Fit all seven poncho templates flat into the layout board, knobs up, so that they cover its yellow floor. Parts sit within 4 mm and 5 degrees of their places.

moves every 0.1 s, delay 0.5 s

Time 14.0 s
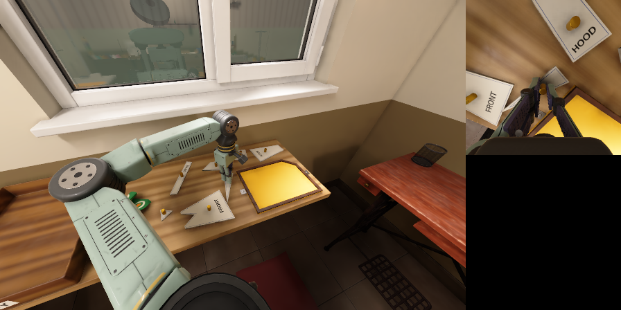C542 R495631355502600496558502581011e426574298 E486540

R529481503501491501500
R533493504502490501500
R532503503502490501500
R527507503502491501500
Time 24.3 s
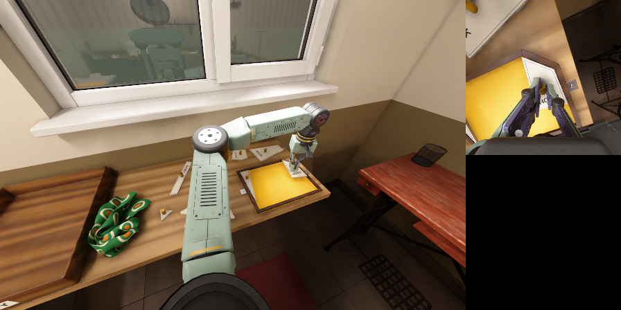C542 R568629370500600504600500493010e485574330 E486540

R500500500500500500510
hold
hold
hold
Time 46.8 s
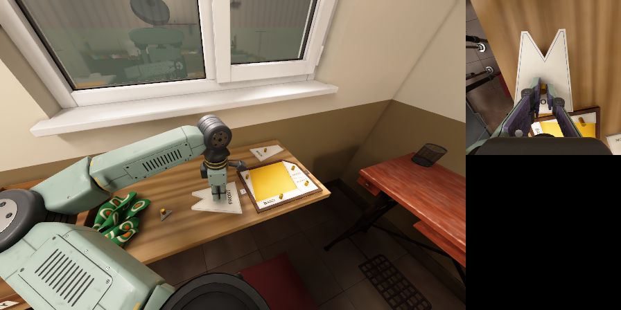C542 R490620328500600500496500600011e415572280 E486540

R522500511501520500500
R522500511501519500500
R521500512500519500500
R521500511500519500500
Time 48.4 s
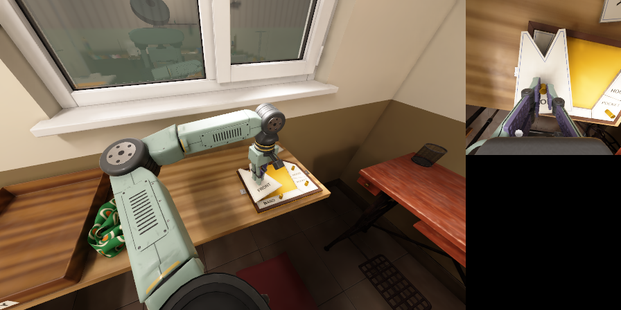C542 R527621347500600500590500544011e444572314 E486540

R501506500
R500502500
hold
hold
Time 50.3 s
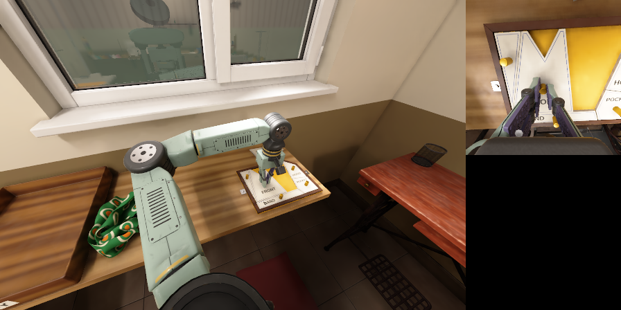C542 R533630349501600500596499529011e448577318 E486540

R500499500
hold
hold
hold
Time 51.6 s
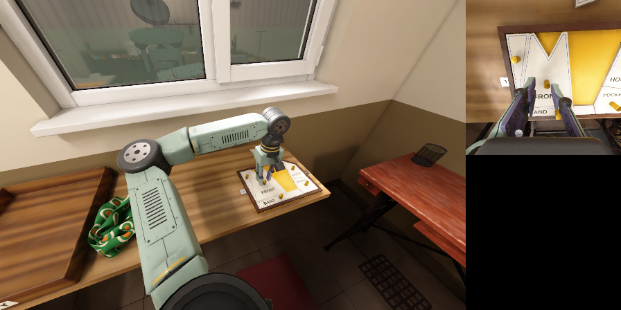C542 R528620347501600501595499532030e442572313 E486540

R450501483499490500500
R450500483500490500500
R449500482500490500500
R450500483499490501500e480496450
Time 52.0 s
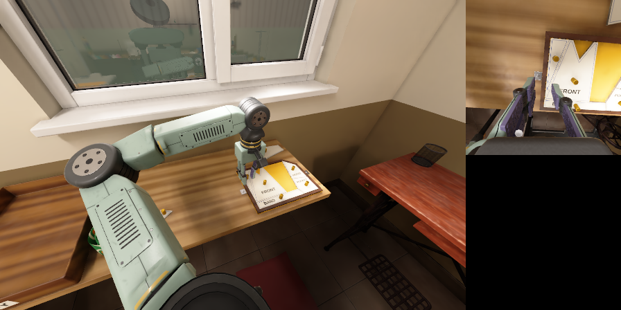C542 R508615341500600501590499544030e426567296 E486540

R449500483499490501500e484488445
R449500483500490501500e488492447
R449500483500490500500
R450500484499490500500
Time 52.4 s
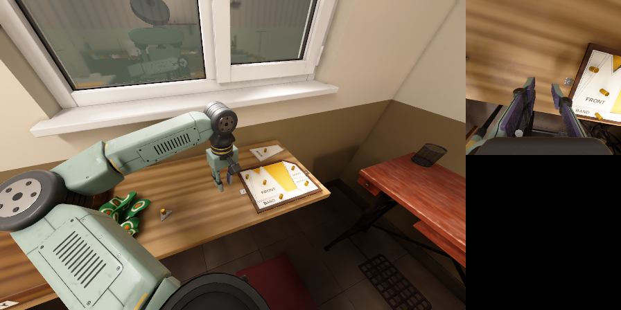C542 R487615334501600501582499557030e414570277 E486540

R450501483499490501500
R454505484500491501500e498503459
R460510486500492501500e502493463
R472517491499494500500e502495475
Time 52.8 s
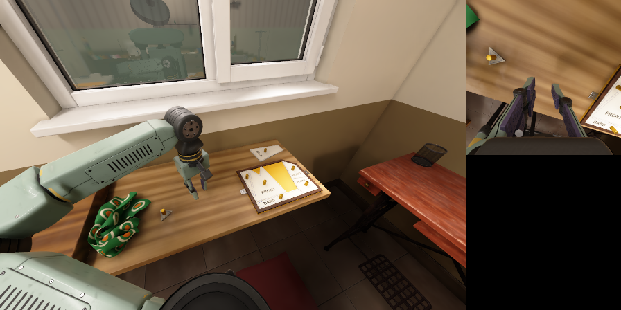C542 R465615327500600501573499568030e408569255 E486540

R485521495500497500500e501503488
R494517498
R498510499
hold
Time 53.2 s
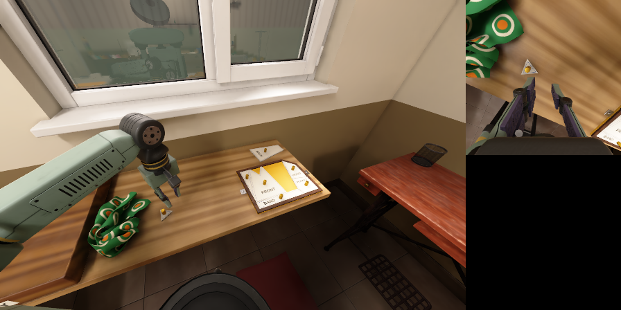C542 R445617320500600501563499578030e407570237 E486540

hold
hold
R501505500
R501511501
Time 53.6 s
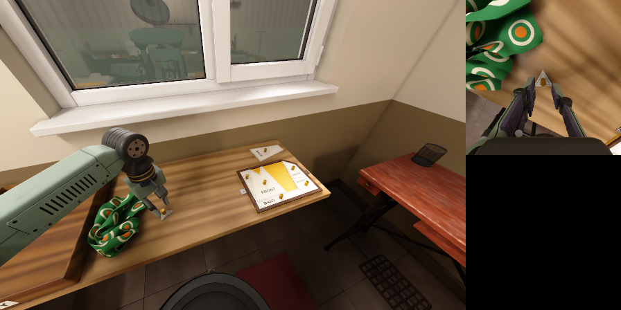C542 R439624318501600500560499580030e407572233 E486540

R500514501
R500513500500500500470
R500511500
R500507500
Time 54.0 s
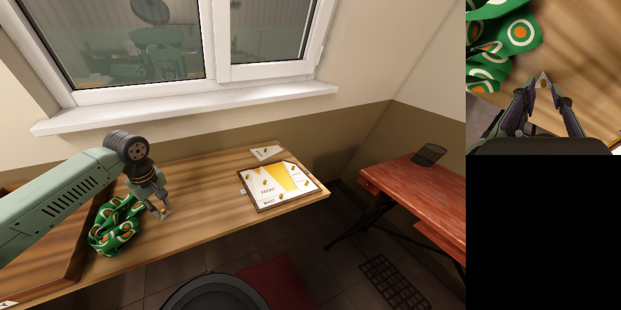C542 R439625318500600501560499580030e407572233 E486540

hold
hold
R500500500
hold
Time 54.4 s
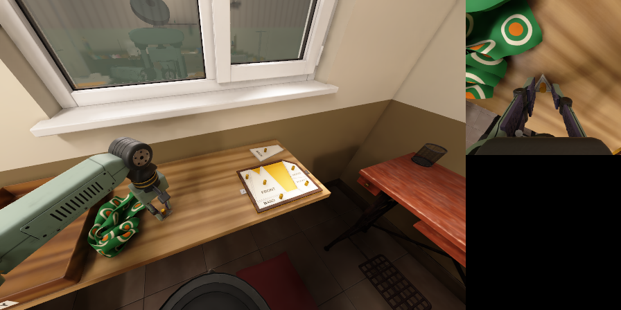C542 R439630318500600500560500580026e406575234 E486540

hold
R501493500500499500500
R503485501500497500500
R508477505500493500500
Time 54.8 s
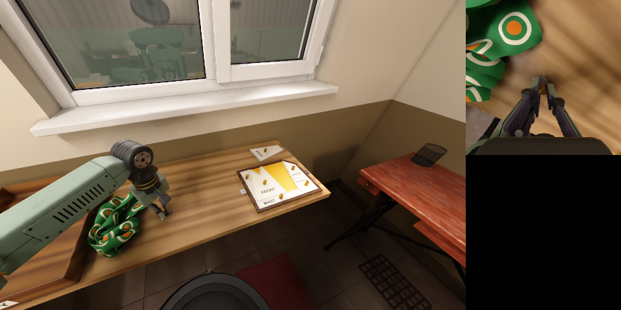C542 R439631318500600500560499580010e406575233 E486540

R514474508499489500500
R519481511499484500500
R521492513500482500500
R522499514500481500500
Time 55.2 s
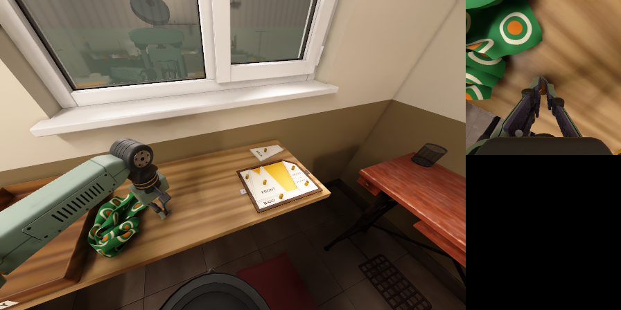C542 R440628318500600501558499581010e406573234 E486540

R524500514500481500500
R524500513501481500500
R523500513501481500500
R522500513500481499500
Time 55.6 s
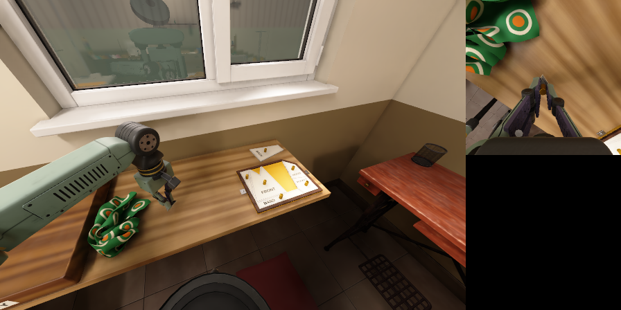C542 R447621322500600500540500592010e408566241 E486540

R523500514500480499500
R524500514500480500500e503502526
R523500513501481500500e504506527
R522500513501481500500e506500524
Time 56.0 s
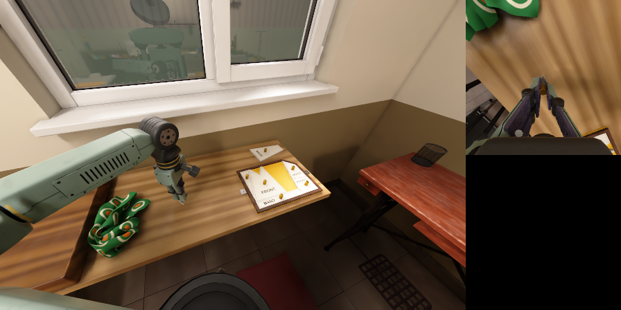C542 R457621328499600500513500599010e410561251 E486540

R523500513500481500500e509494524
R524500514500480500500e508503528
R523500514500481500500e507507527
R523500514501481500500e509502525
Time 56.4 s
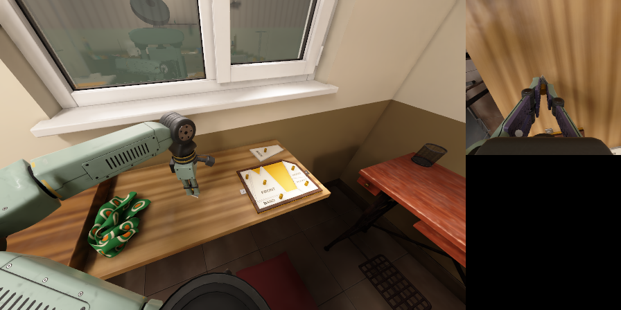C542 R467621334500600500484500599010e412560262 E486540

R523500513501481500500e512493522
R524499513501480500500e513496523
R523500513500480500500e511507526
R523500514500481499500e512506525
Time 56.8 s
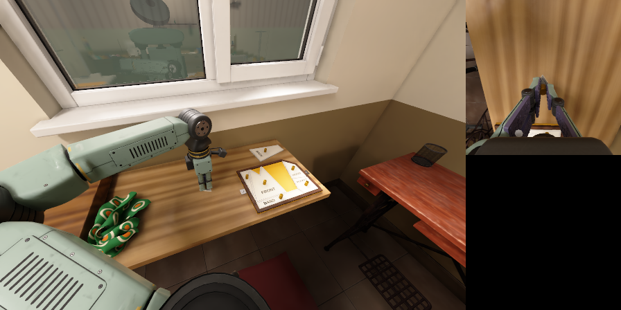C542 R477621340500600500457500590010e415560273 E486540

R523500514500481499500e514500523
R523500513500481500500
R523500513501481500500
R524500514501480500500e516504523
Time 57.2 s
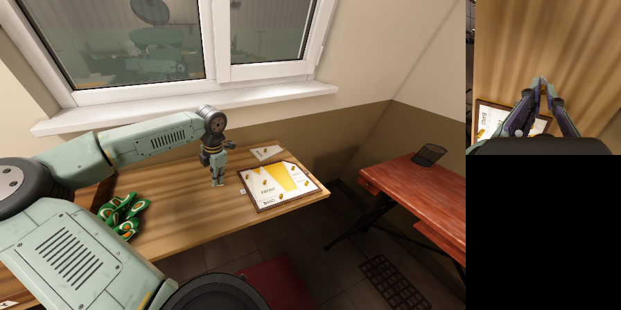C542 R486621345499600500433499575010e420560284 E486540

R524500514500480500500e515510524
R523500514500481500500e517505522
R523500513500481500500
R523499513501481500500
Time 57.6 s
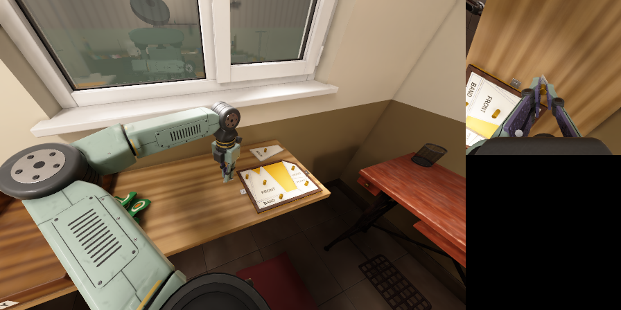C542 R496621351500600500415500553010e427559293 E486540

R523500513501481500500
R523500514501480500500
R523500513500480500500
R523500513500481500500e519508518
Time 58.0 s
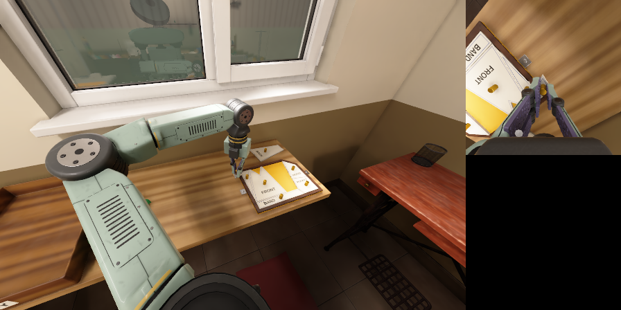C542 R506621357499600500404500527010e434560302 E486540

R523500513500481500500e519513519
R521504513500483500500
R518507511501485500500
R513511507501489499500
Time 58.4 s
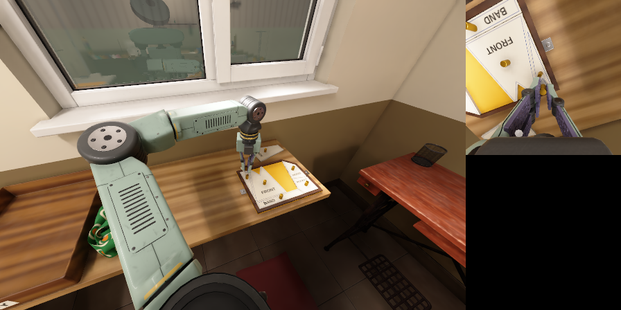C542 R516621362499600500400499499010e443558309 E486540

R508514504501493499500
R503512502
R501507501
R500502500
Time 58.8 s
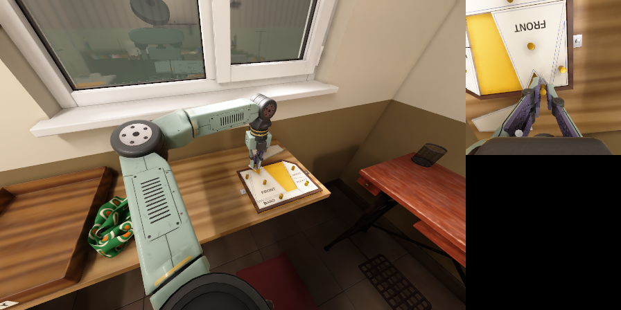C542 R525622368499600499403499474010e451562316 E486540

hold
hold
hold
hold
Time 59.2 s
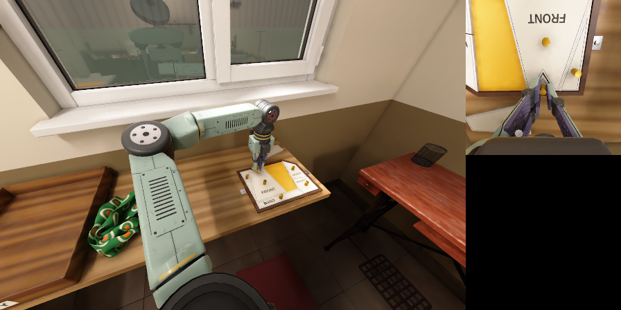C542 R527627369500600500405500468010e452563317 E486540

R500500501499501500500
R499501501
R499502501499501501500
R500503500
R501504500
R500505500
R500504500
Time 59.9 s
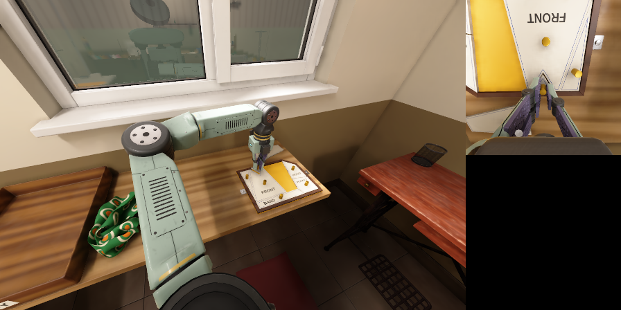C542 R527627369500600499405500469010e453564317 E486540

R500503500
R500502500
R500502500
hold
